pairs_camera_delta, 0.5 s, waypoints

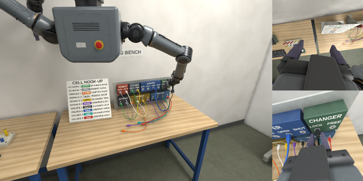R 299 -40 1428, -26 28 92, 94 -13 31, 23. L -681 -386 1036, 2 88 47, 100 -2 -1, 94. Base. Camera 714, 0 -93 -38

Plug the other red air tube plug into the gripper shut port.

R: position x=-25 y=-9 z=-78 rotation rx=-0.7 ry=-18.8 rz=-7.9 | L: position x=+0 y=+0 z=+0 | base forward=+0 left=+0 turn_left=+0.0
